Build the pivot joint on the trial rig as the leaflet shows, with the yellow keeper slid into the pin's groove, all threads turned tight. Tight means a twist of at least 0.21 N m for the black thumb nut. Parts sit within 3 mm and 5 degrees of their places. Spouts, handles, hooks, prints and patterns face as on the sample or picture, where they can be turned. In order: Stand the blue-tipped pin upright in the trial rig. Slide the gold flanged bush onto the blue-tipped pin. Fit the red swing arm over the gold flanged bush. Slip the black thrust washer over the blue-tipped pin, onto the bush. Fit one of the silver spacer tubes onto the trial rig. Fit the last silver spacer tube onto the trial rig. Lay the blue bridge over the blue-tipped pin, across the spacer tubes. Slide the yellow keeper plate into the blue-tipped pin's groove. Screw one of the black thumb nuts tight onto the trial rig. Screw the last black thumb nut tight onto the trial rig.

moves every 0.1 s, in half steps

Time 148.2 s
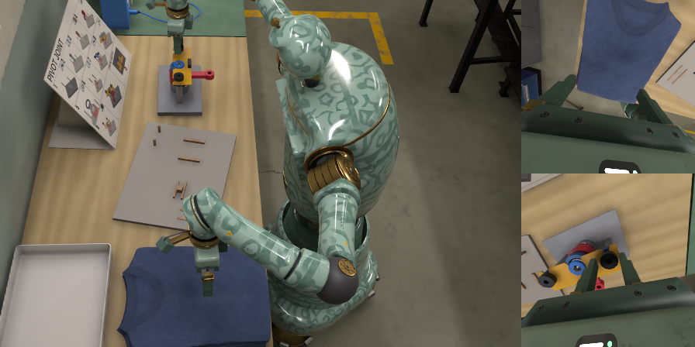C550 R459809630500600500497500600039e519771665 L490788417500600500485500599110e555757395

R502498500500386500500
R500498500500386500500e500492502
R500500500500386500500
R500498500500386500500
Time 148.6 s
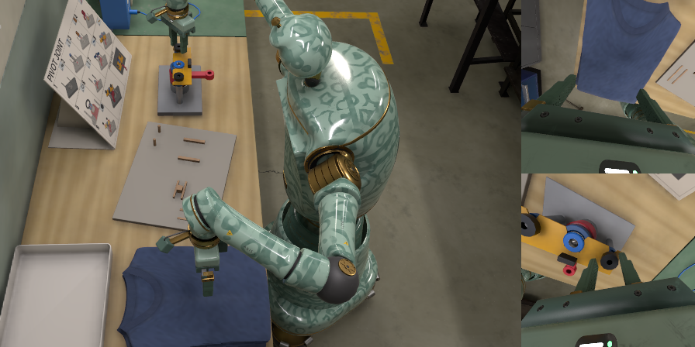C550 R459809630500600500424501566039e519770665 L490788417500600500485500599110e555756395

R502500500500384500500
R500500500500384500500
R502500502500386500500
R502498502500386500500
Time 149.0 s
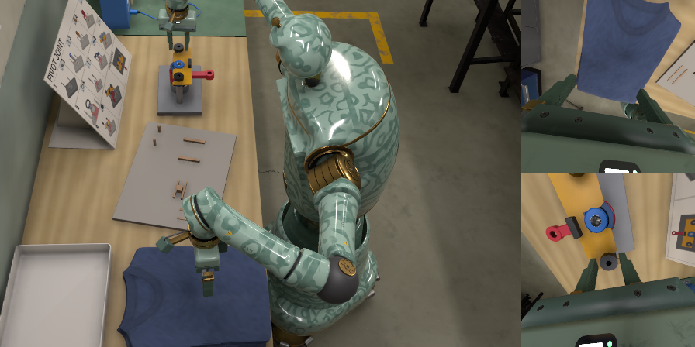C550 R459809630500600500401500489039e519770665 L490788417500600500485500599110e555756395

R500498500500386500500
R500498500500386500500
R500500500502384500500
R502500500502394500461
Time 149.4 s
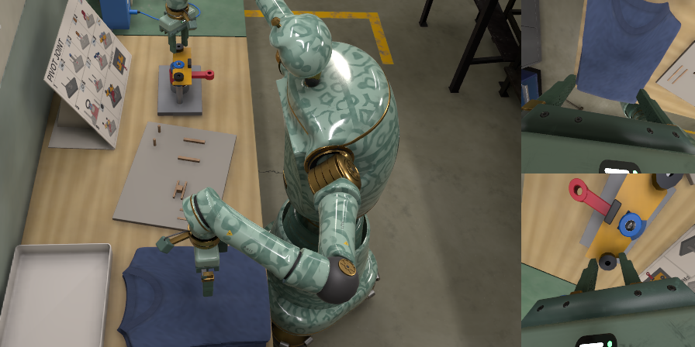C550 R459809630500600500441500419036e519769665 L490788417500600500485500599110e555756395

R502498500500436500500
R500498500500488500500
R500498498500546500500
R500498498500590500500
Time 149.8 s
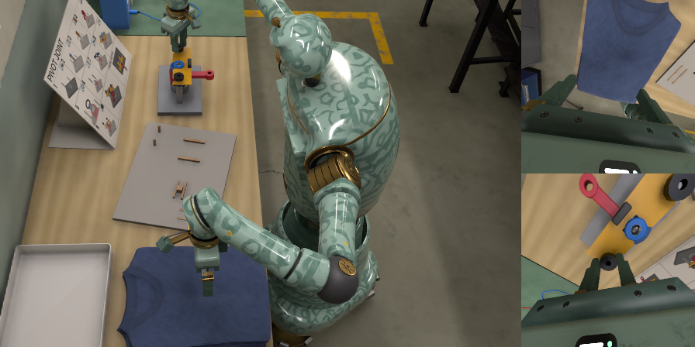C550 R459809630500600500438500422030e519770665 L490788417500600500485500599110e555756395

R500498498500610500500
R500498500500614502500
R500498500500614502500e500496502
R500498500500614502500
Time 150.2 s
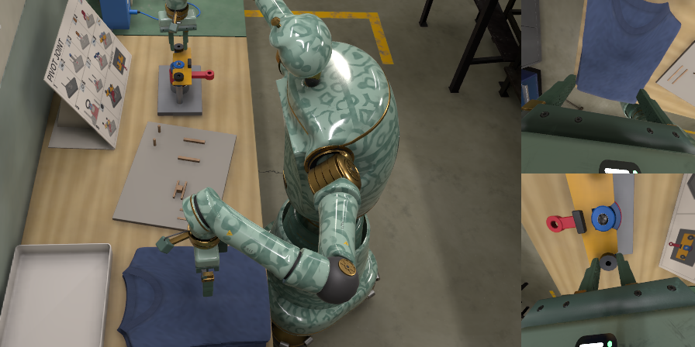C550 R459809630501600500400501492030e519770665 L490788417500600500485500599110e555756395

R502498500500614502500
R502498500500614502500
R504498500500614502500
R504498500500614502500
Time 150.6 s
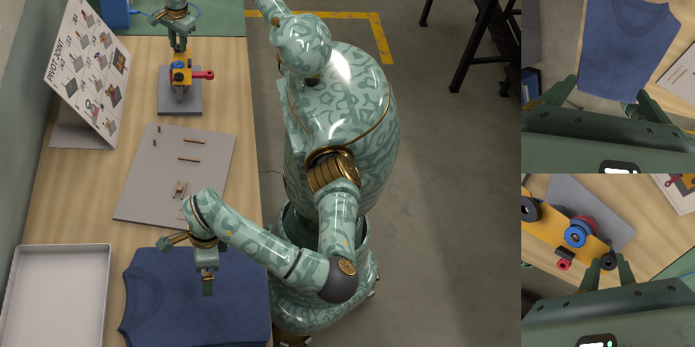C550 R458809630501600500426501567030e519770664 L490788417500600500485500599110e555756395

R504498500502614502500
R506498498502614502500
R506498498502614502500
R506498498502614500500
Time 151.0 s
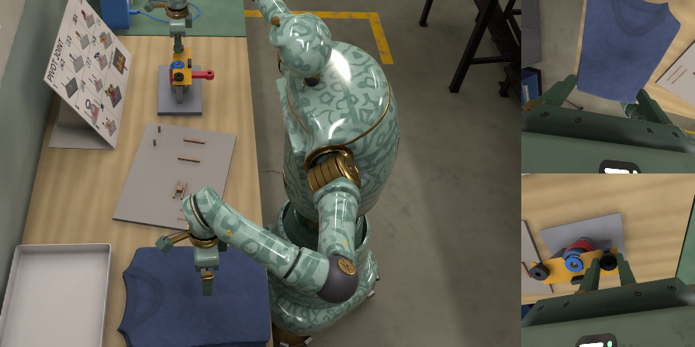C550 R458809630500600499499501600030e519771665 L490788418500600500485500599110e555756395

R508498497502614500500e500496502
R508498495500614500500e500494502
R508498495500614498500
R508498493500614498500
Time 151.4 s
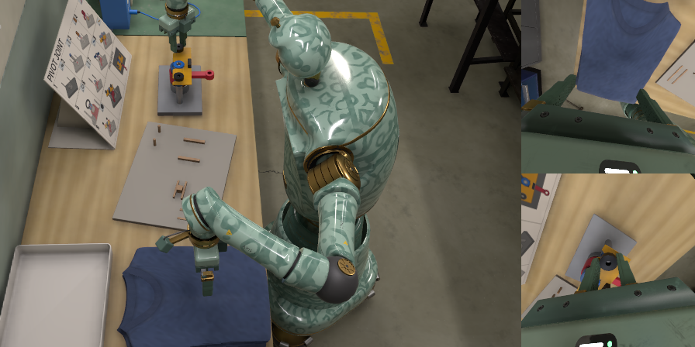C550 R458809631500600500573500568030e519770665 L490788418500600500485500599110e555757395

R506500494498614498500
R506500494498614498500
R505500492498614500500
R503500492498614500500
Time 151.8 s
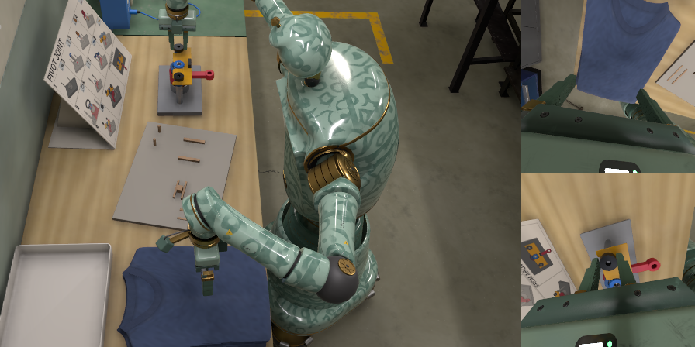C550 R459809631500600501600500492030e519771665 L490787418500600500485500599110e555757395

R503500492498612500500
R503500492498612500500
R501500492498614500500
R501500492498614502500
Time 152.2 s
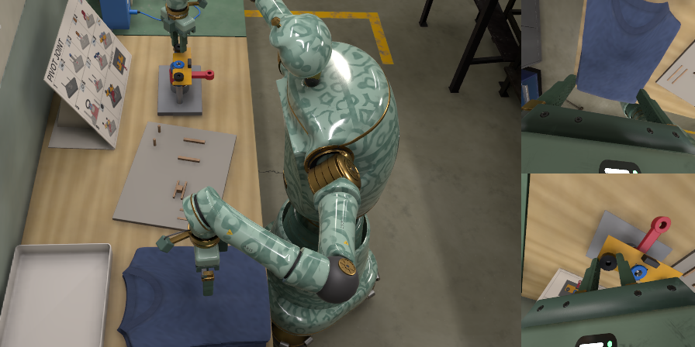C550 R459809631501600501562500422030e519771665 L490787418500600500485500599110e555757395

R499500492498612502500e500496502
R500500494498606502500
R500500494498568502500
hold
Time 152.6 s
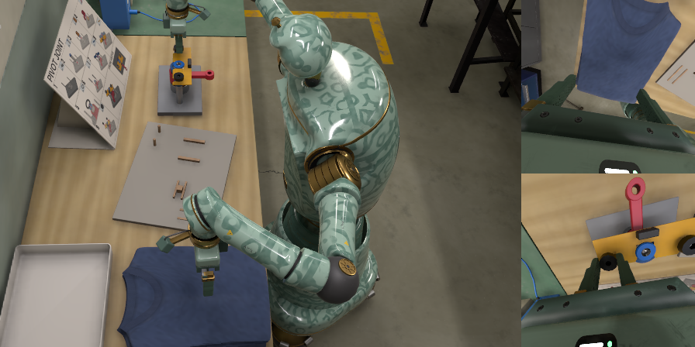C550 R459809630501600500506500400030e519771665 L490788418500600500485500599110e555757395

hold
hold
R500498498500500500500
hold
hold
hold
R500498500500500500500
hold
hold
hold
R500500500500500500500
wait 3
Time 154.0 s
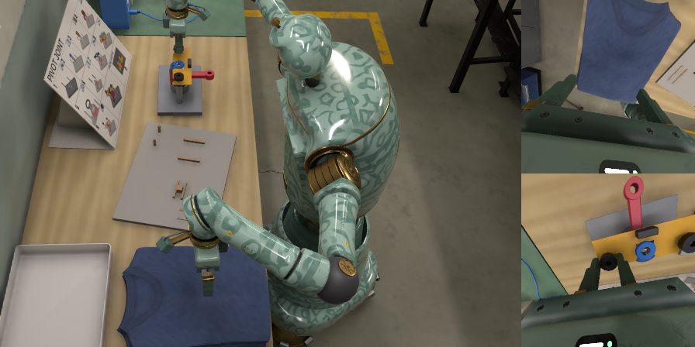C550 R459809630501600500505500400030e519771665 L490788417500600500485500599110e555756395

R500500498500452502510
R500500496500404500509
R500500496500384500500
R500498498500386500500
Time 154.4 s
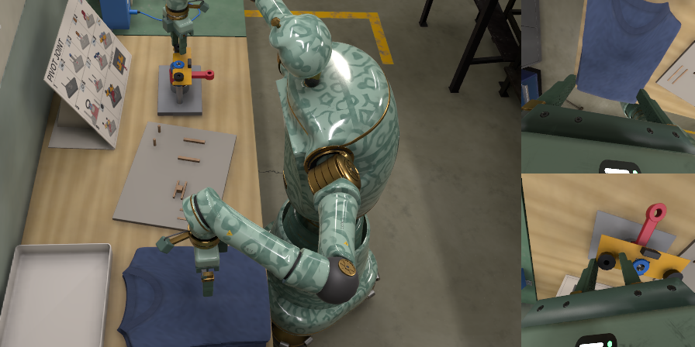C550 R459809630500600500564500423039e519771665 L490788417500600500485500599110e555757395

R500498500500386500500
R500498500500386500500
R500500500500386500500
R502500500500386500500
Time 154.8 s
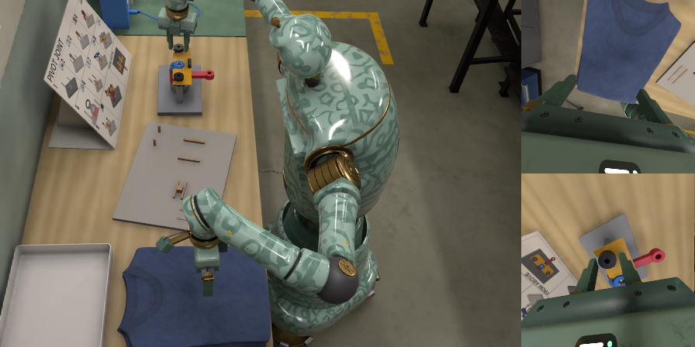C550 R459809630500600500600500494039e519771665 L490788417500600500485500599110e555757395

R502498500500386500500
R502498500500384500500
R500498500500384500500
R500500502500386500500
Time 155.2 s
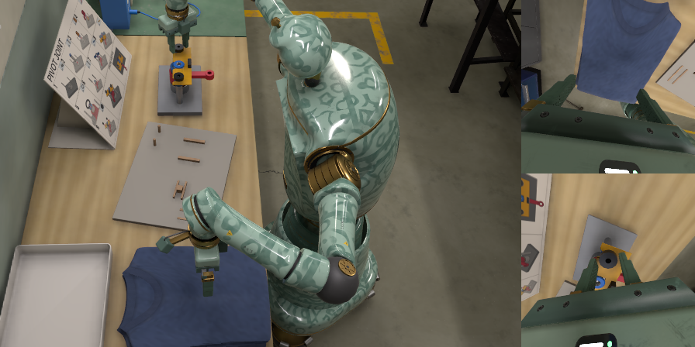C550 R459809630500600500571500570039e519771665 L490788417500600500485500599110e555757395

R500500502500386500500
R502498500500386500500
R502498500500386500500
R502498500500386500500
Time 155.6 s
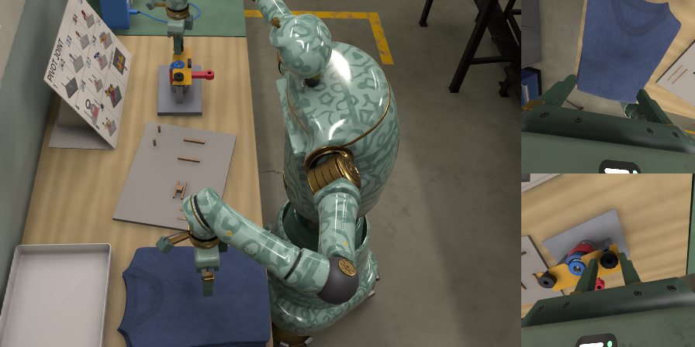C550 R459809630500600500497500600039e519771665 L490788417500600500485500599110e555757395

R500500500500384500500
R500500500500384500500
R500498500500384500500e500492502
R502498500500386500500
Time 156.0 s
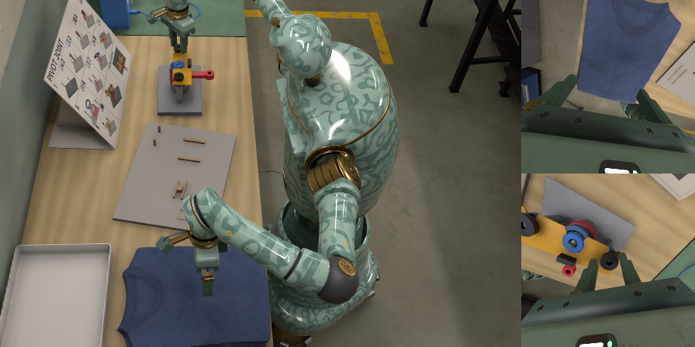C550 R459809630500600500424500565039e519770665 L490788417500600500485500599110e555756395

R502498500500386500500
R502500502500386500500
R500500502500386500500
R500500500500386500500
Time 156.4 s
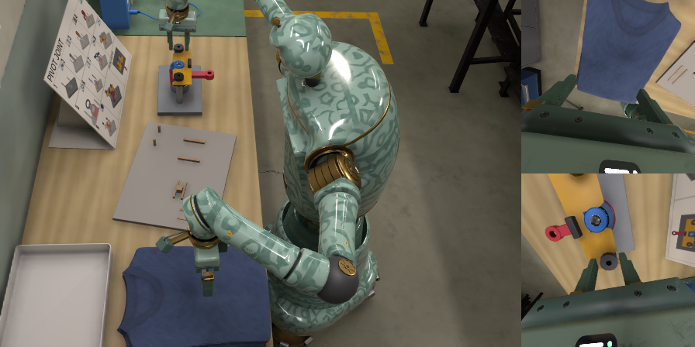C550 R459809630500600500401500488039e520770665 L490788417500600500485500599110e555756395

R500498500500386500500
R502498500500386500500
R502498500502386498500
R502498500502394500461
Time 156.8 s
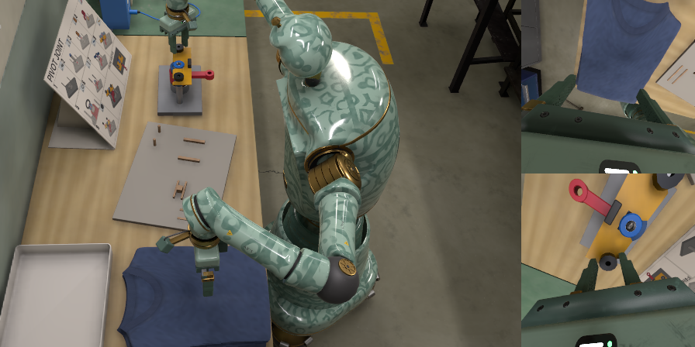C550 R459809630500600500441500420036e519770665 L490788417500600500485500599110e555756395

R500498500500434500500
R500500500500486500500
R498500498500546500500
R498500498498590500500
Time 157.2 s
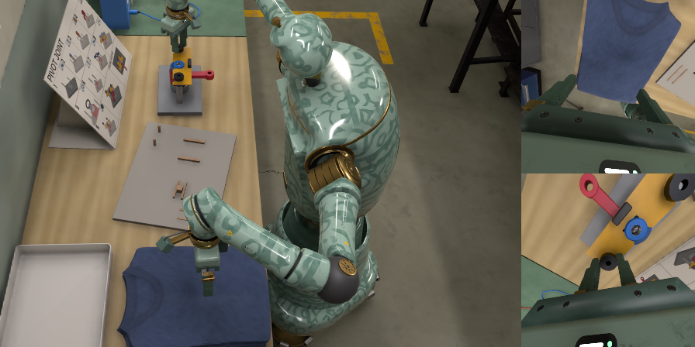C550 R459809630501600500438501421030e519770665 L490788417500600500485500599110e555756395

R500500500498612502500
R500500500500616502500
R500500500500616502500
R500500500500614502500e502494502
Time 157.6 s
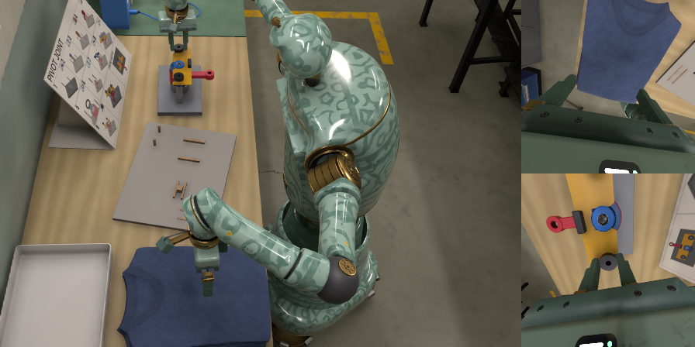C550 R459809630501600500400501492030e519770664 L490788417500600500485500599110e555756395

R502500500500614502500
R502500500500614502500
R504500500500614502500
R504500500500614502500
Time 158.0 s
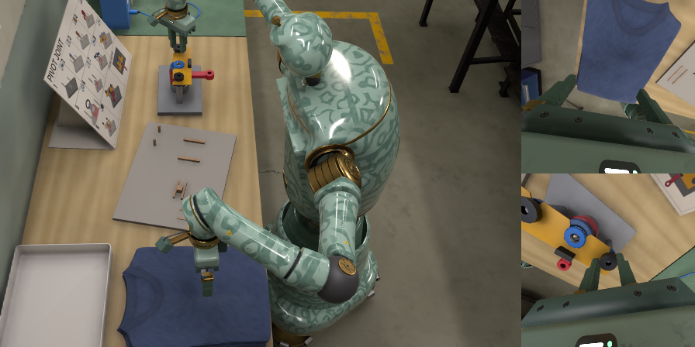C550 R458809630501600499426501568030e519770664 L490788417500600500485500599110e555756395

R506500500502614502500
R506500500502614502500
R506500498502614502500
R508500497502614500500
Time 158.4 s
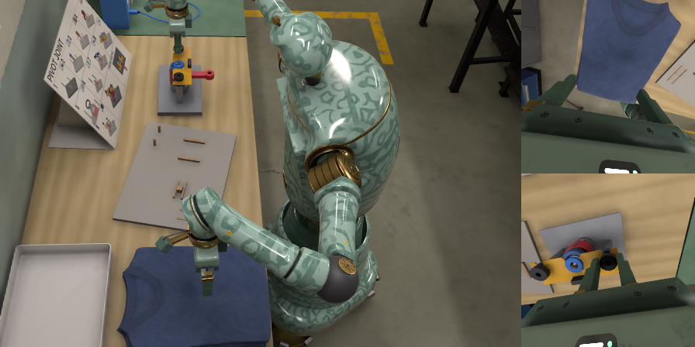C550 R458809630500600499500501600030e519770665 L490788418500600500485500599110e555756395

R508500497502614500500
R508500495502614500500
R508500495502614498500
R508500493500612498500
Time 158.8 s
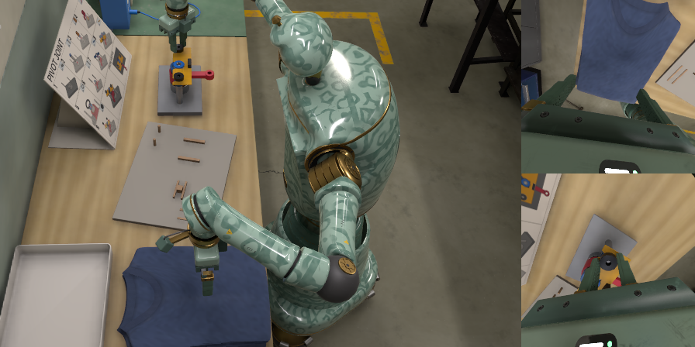C550 R458809631499600500573501568030e519771665 L490788418500600500485500599110e555756395

R508500493500612498500e498498502
R505500492498614498500e496496500
R505502492498614498500e498498500
R505502492498612498500
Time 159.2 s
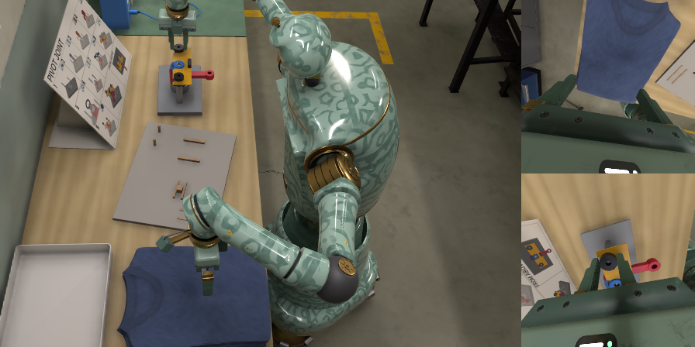C550 R459809631500600501600500492030e519771665 L490788418500600500485500599110e555757395

R503502492498612500500
R503502492498612500500
R501502492498614500500
R501502492498614500500
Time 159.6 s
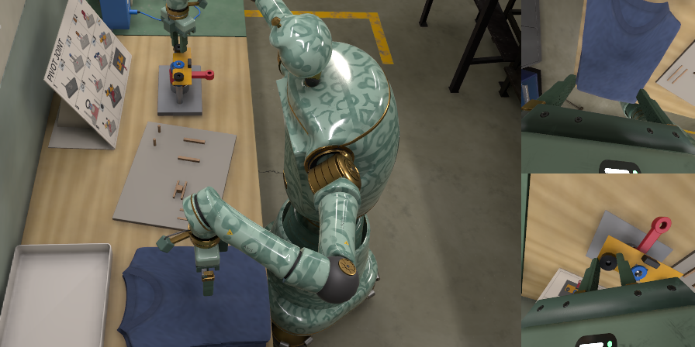C550 R459809631501600501570500429030e519771665 L490787418500600500485500599110e555757395

R499502492498614502500
R499502492498606502500
R500502494498566502500
R498502494498524502500
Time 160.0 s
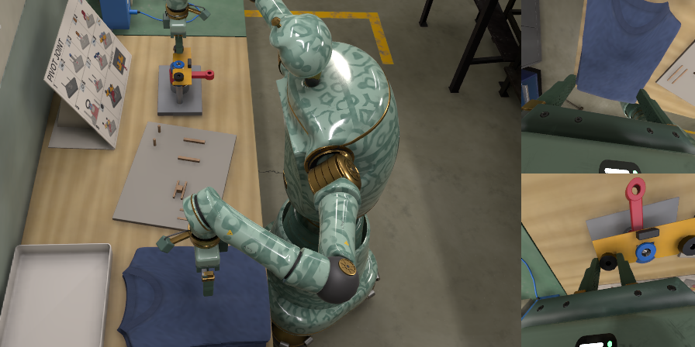C550 R459809630501600500508500400030e519772665 L490788418500600500485500599110e555757395

hold
hold
R500500500500500500500
hold
hold
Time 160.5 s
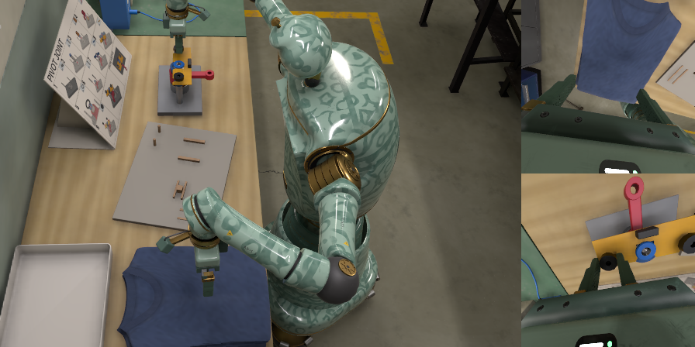C550 R459809630501600500505500400030e519772665 L490788417500600500485500599110e555757395

hold
R500500500500500500500
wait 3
R500500500500492500510
R500500498498452502508
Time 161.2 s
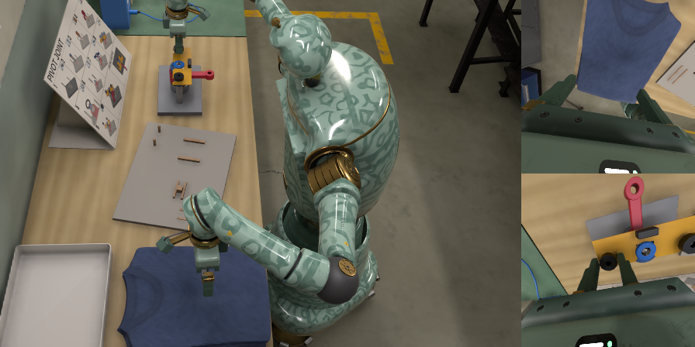C550 R459809630501600500506500400033e519772665 L490788417500600500485500599110e555757395

R500500496498410502500
R500500496500388500500
R500500498500386500500
R500500500500386500500
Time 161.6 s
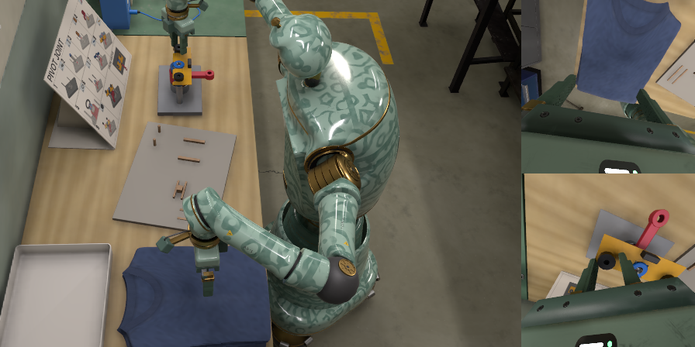C550 R459810630500600500571500430038e519772665 L490788417500600500485500599110e555757395

R502500500500386500500
R502498500500384500500
R500498500500384500500
R500498500500386500500
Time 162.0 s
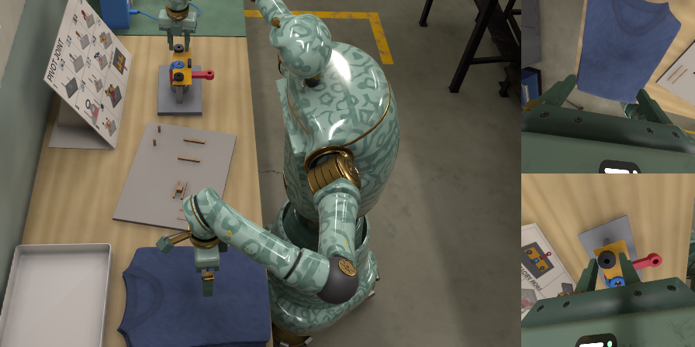C550 R459809630501600500600499505038e519772665 L490788417500600500485500599110e555757395

R500500500500386500500
R502500500500386500500
R502500502500386500500
R500498502500384502500
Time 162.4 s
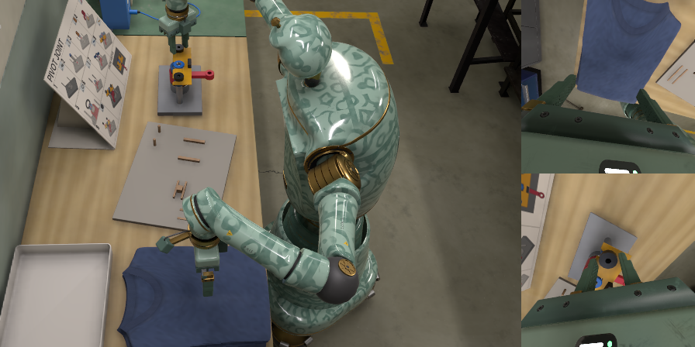C550 R459810630501600500564500577038e519771665 L490788417500600500485500599110e555757395

R500498500500386502500
R502498500500386500500
R502500500500386500500
R500500500500384500500
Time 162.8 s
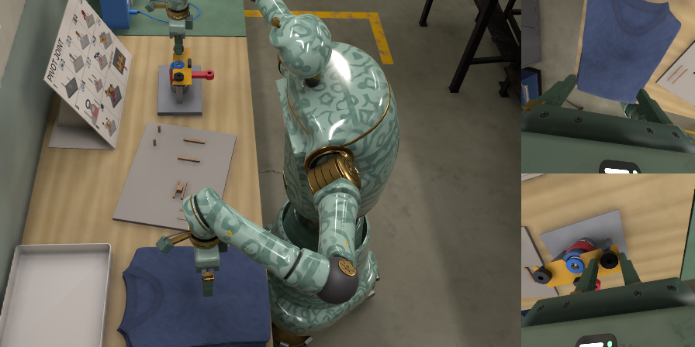C550 R459809630500600500487500599038e519771665 L490788417500600500485500599110e555757395

R500498500500384500500
R500498500500386500500
R502498500500386500500
R502500500500386500500
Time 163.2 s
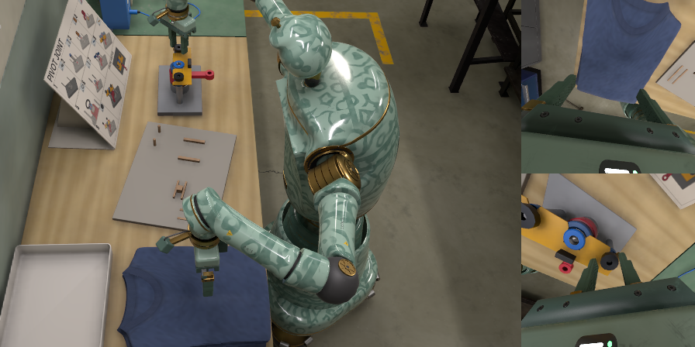C550 R459809630500600500418500557038e519771665 L490788417500600500485500599110e555757395

R502500502500386500500e500492502
R500500502500384500500
R500498500500386500500
R502500500502386500500
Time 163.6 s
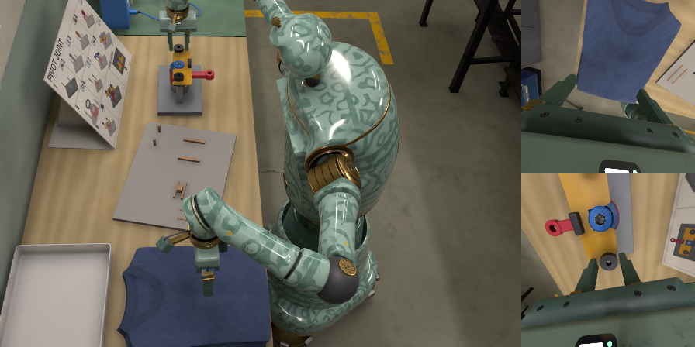C550 R459810630500600500402500478038e519770665 L490788417500600500485500599110e555756395

R500498500500386500500
R500498500500386498500
R500498500500394500462
R502500500500434500500
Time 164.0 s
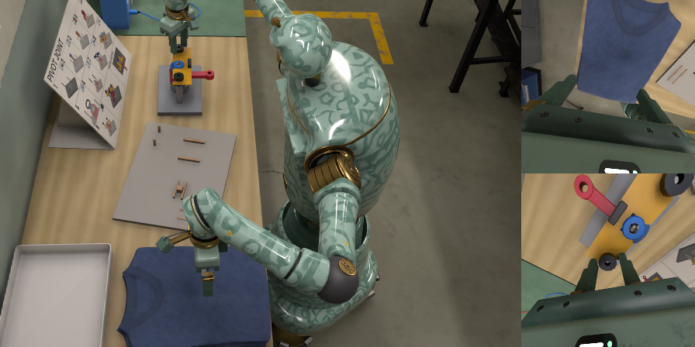C550 R459810630500600500448500415036e519770665 L490788417500600500485500599110e555756395

R502498500500486500500
R502498498500546500500
R502500498500590500500
R502500498500612500500
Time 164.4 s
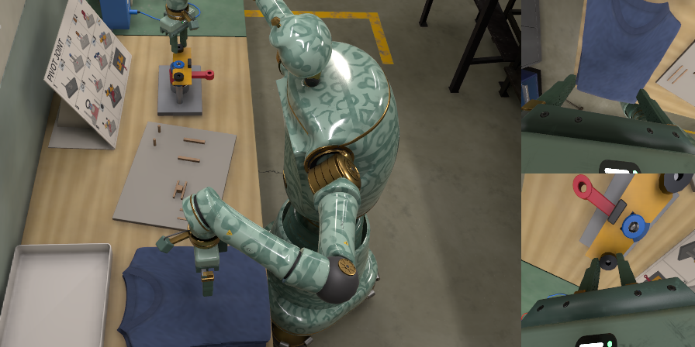C550 R459810630500600500431500428030e519770665 L490788417500600500485500599110e555756395

R502500498500616500500
R502500498500616500500
R502500498500616500500
R502500498500616500500
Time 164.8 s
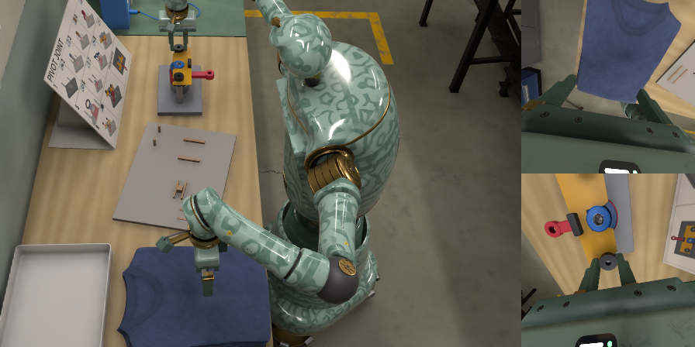C550 R459810630501600500400501501030e519771665 L490788417500600500485500599110e555756395

R502500498500616500500e502496502
R504500498500616502500
R504500498500616502500
R504500498500616500500
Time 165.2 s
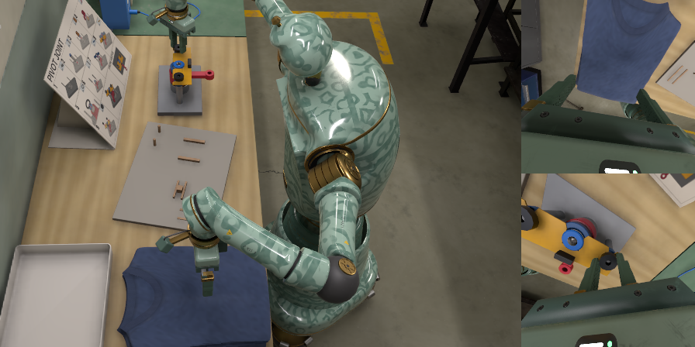C550 R458810630501600500433501574030e519770665 L490788417500600500485500599110e555756395

R504500498500616500500
R504500498500616500500
R506500498500616500500
R506500496500616500500
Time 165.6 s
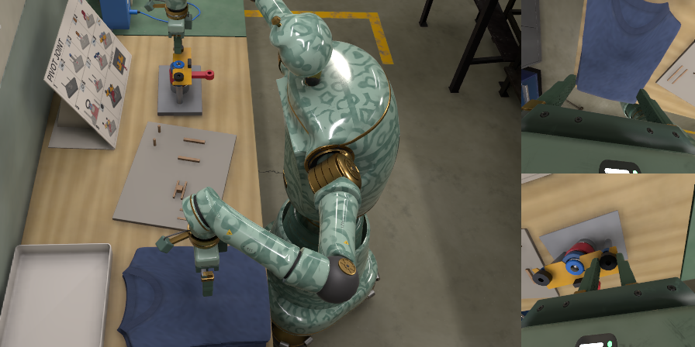C550 R458810630500600500509500600030e519771665 L490788417500600500485500599110e555756395

R506500496500616500500
R506500496500616500500
R506500496500616500500
R506500494500616500500e500496502
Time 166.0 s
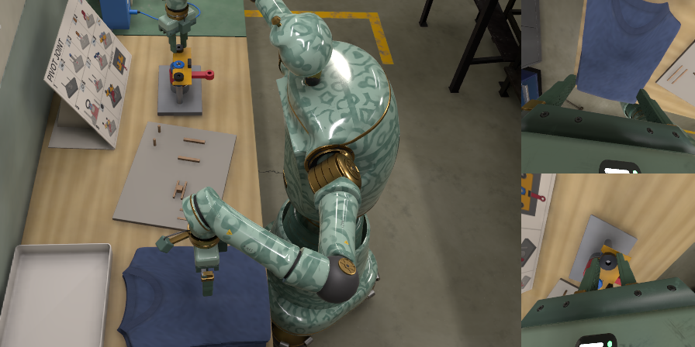C550 R459810631500600500579500561030e519772665 L490788418500600500485500599110e555756395

R506500494500616500500
R504500494500616500500
R504500494500616500500
R504500494500616500500
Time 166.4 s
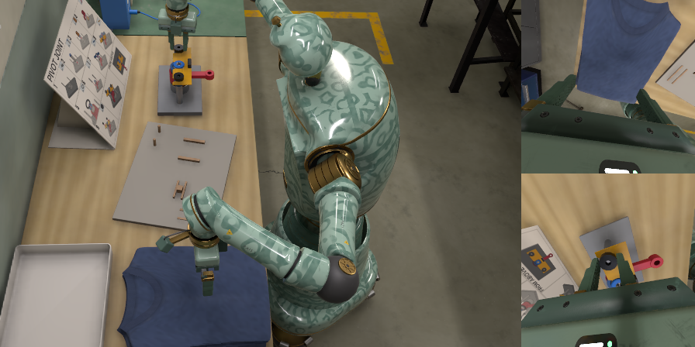C550 R459810631500600500599500484030e519772665 L490788418500600500485500599110e555756395

R504500494500616500500
R504500494500616500500
R502500494498616500500
R502500494498618500500
